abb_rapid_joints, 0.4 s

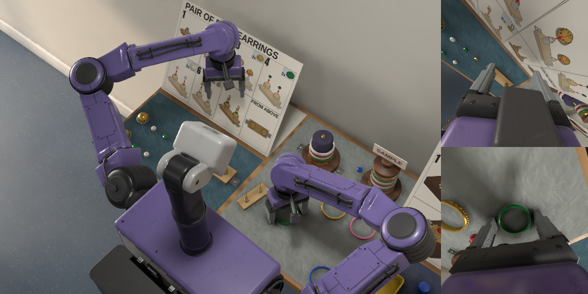R joints 114 20 69 119 -52 -81 53, 348 -5 14, 0 0 -100, -89 46 0, 79. L joints 134 65 62 107 -29 -119 122, 461 310 167, 0 0 -100, 68 -73 0, 80. Torso joints 667. Base. Camera -253 -454 1445, 37 42 -83, 68 -73 -7
T_ROB_R: MoveAbsJ [114.1,20.1,68.5,119.3,-52.1,-81.3,52.6], vmax, fine, tool0;
T_ROB_R: g_MoveTo 79.2;
T_ROB_L: MoveAbsJ [134.3,64.5,61.6,107.0,-28.9,-119.4,122.3], vmax, fine, tool0;
T_ROB_L: g_MoveTo 80.1;
Set_torso [667.5];
Set_base [0.0,0.0,0.0];

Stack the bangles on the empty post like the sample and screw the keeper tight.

T_ROB_R: MoveAbsJ [116.1,20.6,69.8,119.0,-48.7,-83.1,52.0], vmax, fine, tool0;
T_ROB_R: g_MoveTo 61.7;
Set_base [0.1,0.0,0.0];
